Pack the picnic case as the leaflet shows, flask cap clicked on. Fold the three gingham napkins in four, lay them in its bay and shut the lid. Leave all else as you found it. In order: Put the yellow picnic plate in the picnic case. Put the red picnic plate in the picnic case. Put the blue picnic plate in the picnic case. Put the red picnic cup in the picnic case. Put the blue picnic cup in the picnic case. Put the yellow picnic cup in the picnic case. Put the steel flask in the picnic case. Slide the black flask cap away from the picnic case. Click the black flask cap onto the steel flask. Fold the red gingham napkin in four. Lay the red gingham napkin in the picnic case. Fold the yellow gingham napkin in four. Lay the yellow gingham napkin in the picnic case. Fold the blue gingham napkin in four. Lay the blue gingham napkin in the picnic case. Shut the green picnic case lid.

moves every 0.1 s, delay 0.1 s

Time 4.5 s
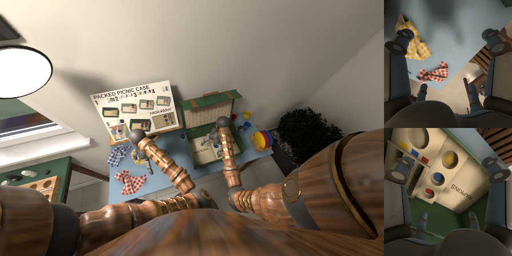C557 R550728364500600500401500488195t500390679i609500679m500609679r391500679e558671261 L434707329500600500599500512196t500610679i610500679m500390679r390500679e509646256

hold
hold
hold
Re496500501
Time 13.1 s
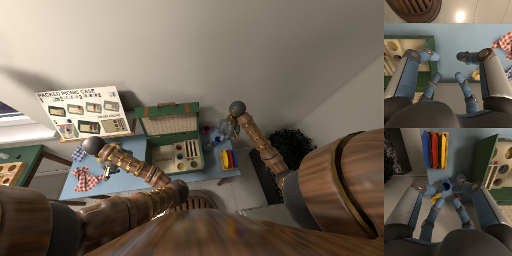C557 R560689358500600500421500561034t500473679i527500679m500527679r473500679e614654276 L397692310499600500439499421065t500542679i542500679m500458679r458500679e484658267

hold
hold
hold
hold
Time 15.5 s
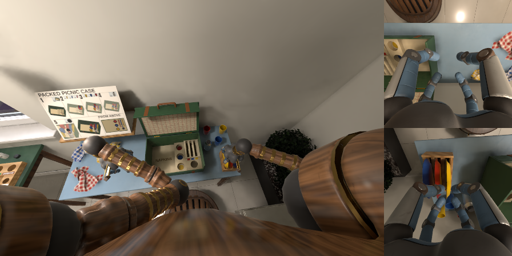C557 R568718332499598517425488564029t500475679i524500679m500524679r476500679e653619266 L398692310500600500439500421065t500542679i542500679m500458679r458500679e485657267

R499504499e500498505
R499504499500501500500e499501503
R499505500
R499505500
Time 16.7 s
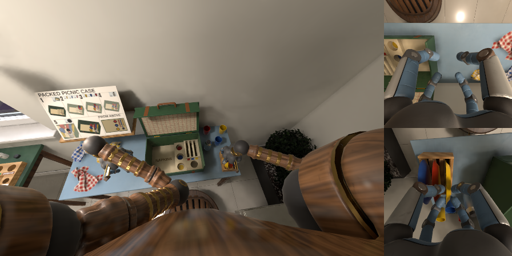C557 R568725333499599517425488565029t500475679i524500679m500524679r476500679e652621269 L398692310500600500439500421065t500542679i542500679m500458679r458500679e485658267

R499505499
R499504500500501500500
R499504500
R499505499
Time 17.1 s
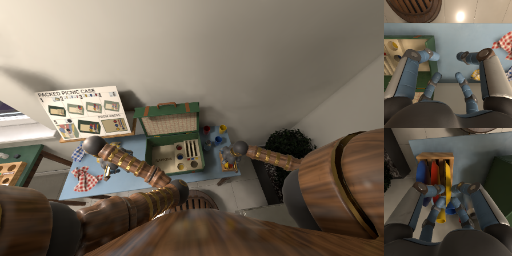C557 R568728334499599517426488566029t500475679i524500679m500524679r476500679e651622269 L398692310500600500439500421065t500542679i542500679m500458679r458500679e485658267

R499505499
R499504500
R499502500
hold
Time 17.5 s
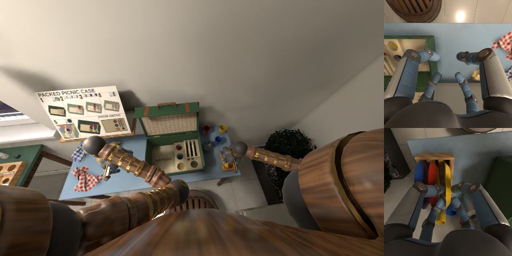C557 R568730334499599517426488566029t500475679i524500679m500524679r476500679e650623269 L398692310500600500439500421065t500542679i542500679m500458679r458500679e485658267

hold
Rt500504499i498500500m500498500r502500500
Rt500506499i496500500m500495500r504500500
Rt500505500i495500500r505500500
Rt500504500i495500500m500495500r505500500
Rt500504500i495500500m500495500r505500500
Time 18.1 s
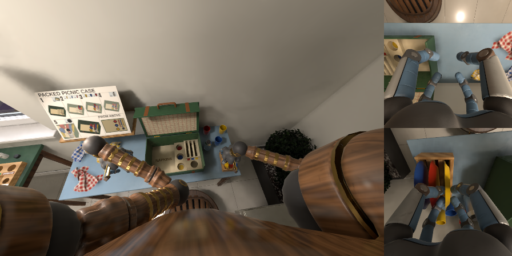C557 R568730334499599517426488566021t500481678i521500679m500521679r479500679e650624269 L398692310500600500439500421065t500542679i542500679m500458679r458500679e485658267

Rt500505500i495500500m500495500r505500500
Rt500504500i495500500m500495500r505500500
Rt500499500i500500499m500499500r505500500
Rm500500499r505500500
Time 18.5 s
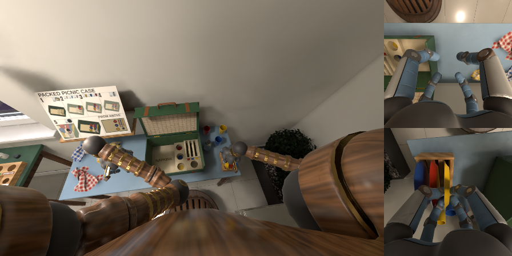C557 R568730334499599517426488566013t500485679i517501680m500517680r484500679e650623269 L398692310500600500439500421065t500542679i542500679m500458679r458500679e485658267

Rr506500500
Rt500502500i498499500m499497499r502500499
Rt500505498i493499497m499492497r506500496
Rt500508496i489499494m499488494r509500493
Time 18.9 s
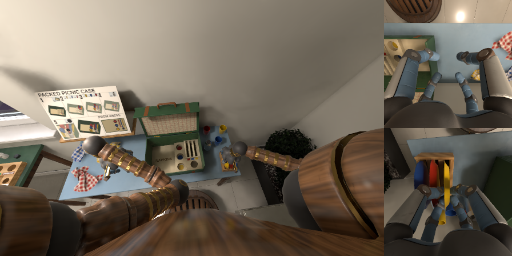C557 R568730334499599517426488566015t500483679i518501679m501517679r488500680e650623269 L398692310500600500439500421065t500542679i542500679m500458679r458500679e485658267

Rt500508495i488500493m499487492r512501492
Rm499488493
Rt500506497i491499496m498490495r509502495
Ri491498496
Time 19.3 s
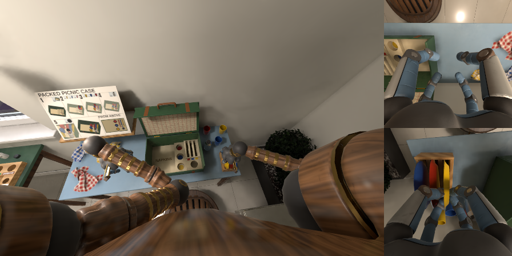C557 R568730334499599517426488566008t500487678i514501677m501514678r490499678e650623269 L398692310500600500439500421065t500542679i542500679m500458679r458500679e485658267

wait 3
R499497499i492497496m497489494
R499493499r509503495
R499490498
R499487498
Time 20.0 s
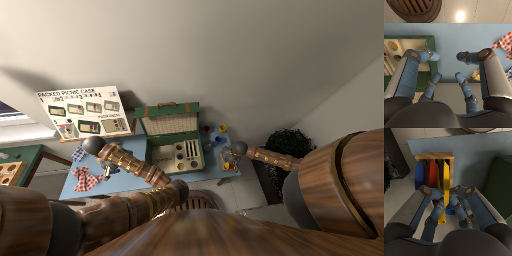C557 R568728334499599517426488566008t500487678i514501678m501514678r490499678e650623269 L398692310500600500439500421065t500542679i542500679m500458679r458500679e485658267

R499484499
R499481499
R499480499i492496496
R499480499m496489494
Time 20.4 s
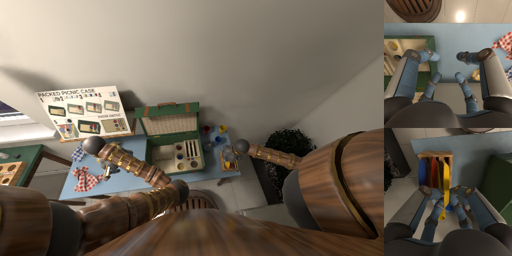C557 R568722334499599517426488566007t500487678i514501678m501514678r489499678e652620269 L398692310500600500439500421065t500542679i542500679m500458679r458500679e485658267

R499481499
R499481499r509504495
R499480499m496490494
R498481499
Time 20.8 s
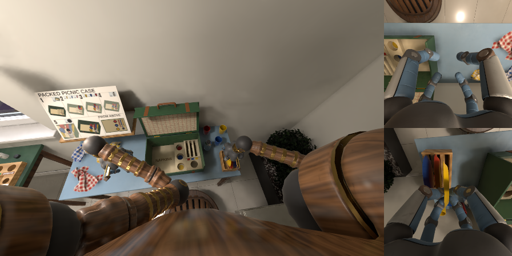C557 R568714334499599517426488566007t500487678i514501678m501513678r489499678e654617270 L398692310500600500439500421065t500542679i542500679m500458679r458500679e485658267

R498484499
R498486499e501498499
R499489499
R499492499
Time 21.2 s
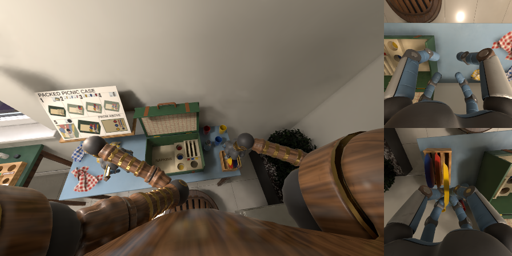C557 R567707334499599517426488566007t500487678i514501678m501513678r489499678e655615270 L398692310500600500439500421065t500542679i542500679m500458679r458500679e485658267

R499496499m495490494
Ri492496495
hold
Rr509505495
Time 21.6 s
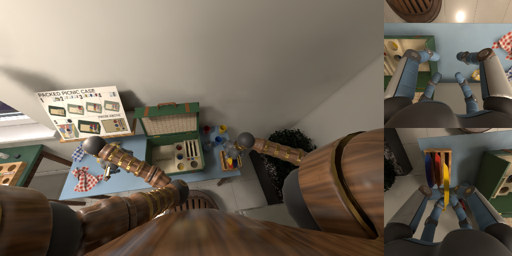C557 R567705334499599517426488566007t500487678i514501677m501513678r489499678e656615270 L398692310500600500439500421065t500542679i542500679m500458679r458500679e485658267

R499498499
R499495499
R499492499i493495496
R499487500
R499483501
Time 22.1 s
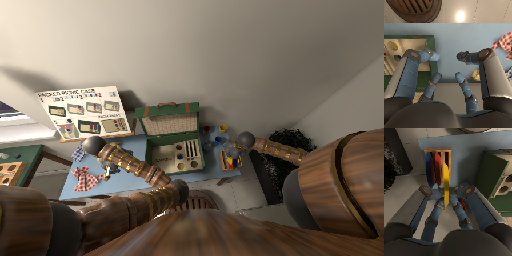C557 R567704334499599517426488566007t500487678i514501677m501513678r489499678e656614270 L398692310500600500439500421065t500542679i542500679m500458679r458500679e485658267

R499479501t500506496
R498475501
R497472502
R494471504t500506497m495489494
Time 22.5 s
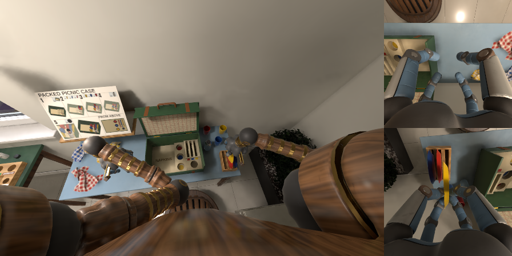C557 R567695335499599517426488566007t500487677i514500677m501513678r489499678e657611272 L398692310500600500439500421065t500542679i542500679m500458679r458500679e485658267

R488475505
R482481506500499501500r509506495
R474487507500498501500m494489494
R470491508500498501500
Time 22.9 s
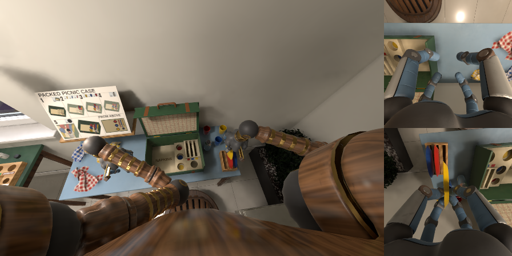C557 R564685338498599517426487566007t500487677i514500677m501513678r489499678e656610279 L398692310500600500439500421065t500542679i542500679m500458679r458500679e485658267

R468494508500498502500
R467494508500498502500
R468493508500498501500
R468493508501498502500
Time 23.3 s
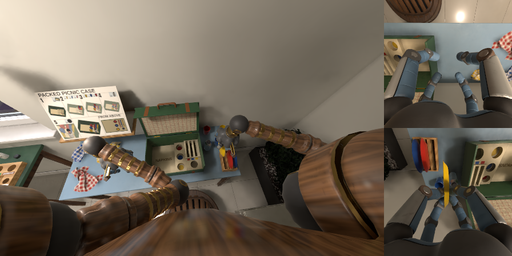C557 R549681342495599516424486563007t500487677i514500677m500513678r489499678e649615291 L398692310500600500439499421065t500542679i542500679m500458679r458500679e485657267

R467494508501498502500
R467495507500498501500i493494497
R467497507500499501500
R467499506i493494496
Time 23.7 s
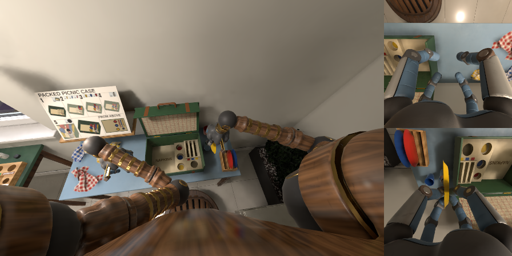C557 R535679346493598516422485561007t500487677i514500678m500513678r489499678e638620304 L398692310500600500439500421065t500542679i542500679m500458679r458500679e485657267

R467501506
R467503505
R468505505r508506495
R472507505
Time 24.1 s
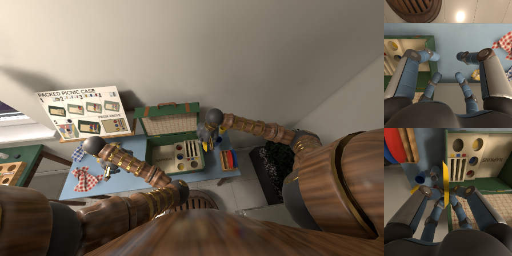C557 R521680349492598516422484561007t500487678i514500678m500513678r489499678e626625314 L398692310500600500439499421065t500542679i542500679m500458679r458500679e486657267

R479513506
R485520507
R492525508
R497529508501499501500
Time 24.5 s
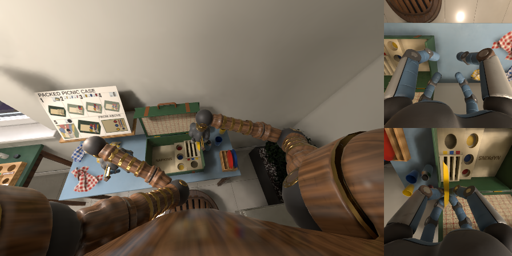C557 R511686353493598516422484561007t500487678i514500678m500513678r489499678e617629319 L398692310500600500439500421065t500542679i542500679m500458679r458500679e486657267

R499531507e499505496
R499530508e497504498
R498527507t500507496i494494497
R498524506500500500500
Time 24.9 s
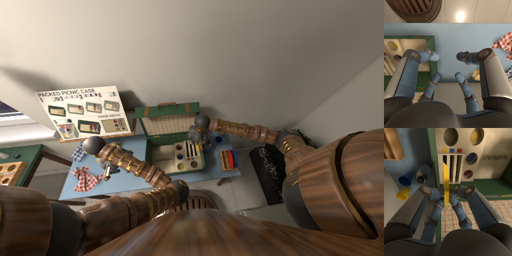C557 R510698356492598516422484560007t500487678i514500678m500513678r489499678e615632317 L398692310500600500439500421065t500542679i542500679m500458679r458500679e486657267

R499519505
R499515503
R499511502
R499507501
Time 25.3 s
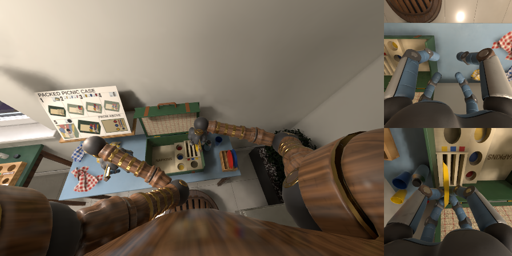C557 R510709360492598516422484560007t500487677i514500678m500513678r489499678e614634316 L398692310500600500439500421065t500542679i542500679m500458679r458500679e486657267

R500503500
hold
hold
R499499499
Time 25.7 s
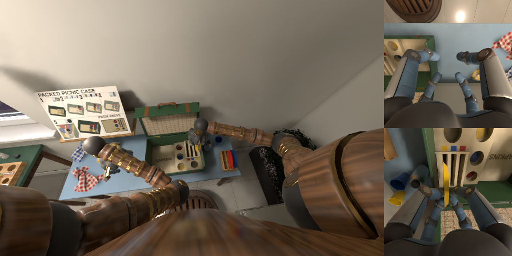C557 R510712360492598516422484560007t500487677i514500678m500513678r489499678e613635315 L398692310500600500439500421065t500542679i542500679m500458679r458500679e486657267

Rt499508496i495494497m495490494
R499500499
R499501499
R499503499
R499504498
R499504498
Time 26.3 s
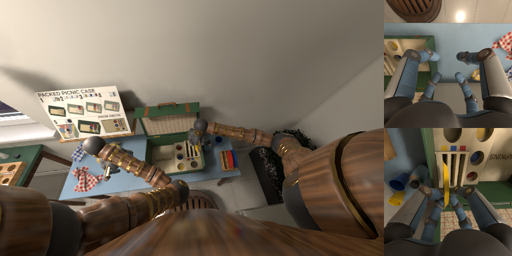C557 R509713360492598516422484560007t500487678i514500678m500513678r489499678e613635315 L398692310500600500439500421065t500542679i542500679m500458679r458500679e486657267

R499504499
R499505499
R499505499
R499504499
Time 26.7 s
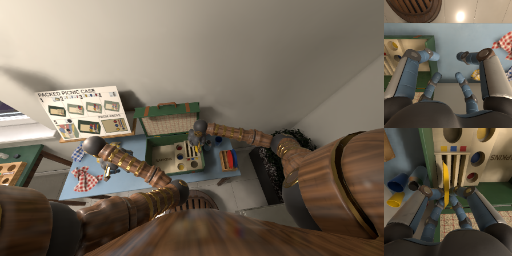C557 R509716360492598516422484560007t500487678i514500678m500513678r489499678e613636315 L398692310500600500439500421065t500542679i542500679m500458679r458500679e486657267

R499504498
R499505498
R499505499
R500504499
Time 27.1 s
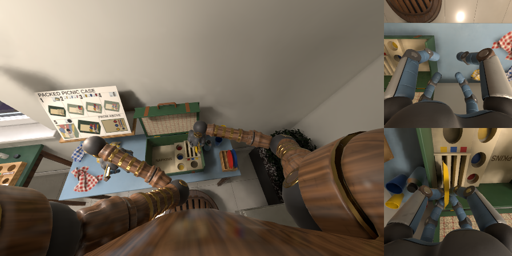C557 R509718360492598516422484560007t500487678i514500678m500513678r489499678e612637314 L398692310500600500439500421065t500542679i542500679m500458679r458500679e486657267

R500504499
R500505499
R500505499
R500504499
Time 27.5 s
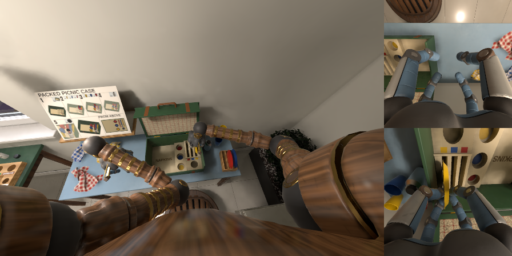C557 R509721360492598516422484560007t500487678i514500678m500513678r489499678e612637314 L398692310500600500439500421065t500542679i542500679m500458679r458500679e486657267

R499504499
R499505499
R499505499
R500504499
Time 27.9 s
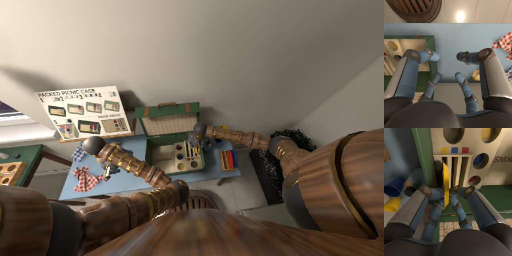C557 R509723360492598516422484560007t500487678i514500678m500513678r489499678e611638313 L398692310500600500439500421065t500542679i542500679m500458679r458500679e486657267

R500504498
R499505498
R499505499
R500504499
